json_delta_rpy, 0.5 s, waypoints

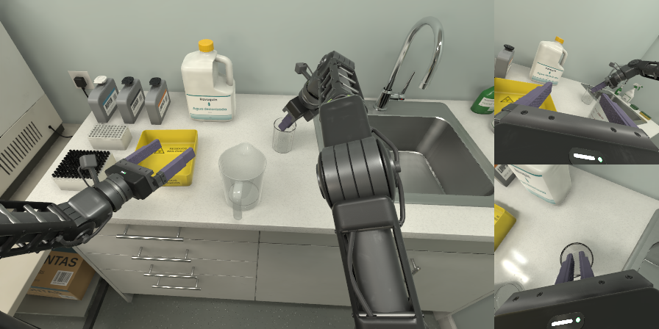R 733 -78 94, 33 33 -88, 71 -71 0, 14. L 522 214 173, 86 -50 -7, -47 -85 24, 110. Camera 53 5 634, 68 4 -73, 5 -100 0

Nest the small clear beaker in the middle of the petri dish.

{"right": {"position": {"x": -0.1, "y": 1.0, "z": -1.4}, "grip": 0.35}, "left": {"position": {"x": 0.1, "y": 0.0, "z": 0.0}, "rotation": {"roll": 0.0, "pitch": -0.1, "yaw": 0.0}}}
